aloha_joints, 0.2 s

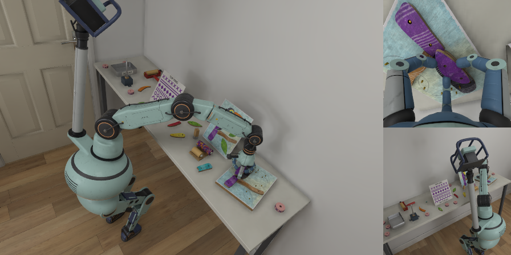R joints 57 51 50 7 72 -79, 343 -563 39, -2 -4 -100, 94 34 -4, 40, tips 0 -29 132, 25 13 133, -24 12 133. Torso joints 157. Base. Camera -533 -829 981, 63 45 -63, 67 -73 15
[0.995, 0.884, 0.878, 0.130, 1.257, -1.377, 0.28, 0.000, -0.029, 0.132, 0.025, 0.013, 0.133, -0.024, 0.012, 0.133, 0.157, 0.000, 0.000, 0.000]

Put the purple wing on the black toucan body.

[0.995, 0.886, 0.883, 0.130, 1.250, -1.378, 0.17, 0.000, -0.027, 0.131, 0.017, 0.010, 0.129, -0.016, 0.012, 0.130, 0.157, 0.000, 0.000, 0.000]
